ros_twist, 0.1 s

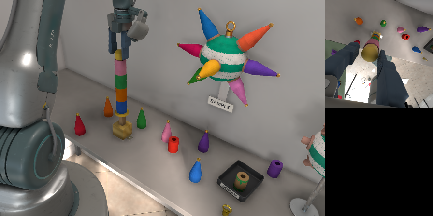R 573 217 411, 1 0 -100, -3 -100 0, 50. Base. Camera -108 -385 799, 70 43 -57, 56 -83 7

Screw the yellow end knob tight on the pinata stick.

twist: {linear: {x: 0.005, y: 0.014, z: 0.004}, angular: {x: 0.01, y: 0.02, z: 0.47}}
gripper: {position: 0.031}
cmd_vel: {linear: {x: 0.000, y: 0.000}, angular: {z: 0.00}}
